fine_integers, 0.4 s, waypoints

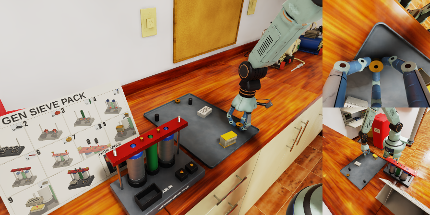R 382 -165 20, 0 0 -100, -1 100 0, 24, tips 0 -21 146, 17 11 146, -16 9 146. Base. Camera 98 545 570, 62 -56 -55, -68 -73 -2
38168,-16516,2015,90,-31412,-3,2404,0,-2066,14631,1734,1099,14649,-1644,929,14627,0,0,0

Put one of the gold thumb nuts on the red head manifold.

36994,-11034,8411,2384,-31356,25,904,0,-771,14057,191,-47,13752,-104,68,13792,-21,-11,2
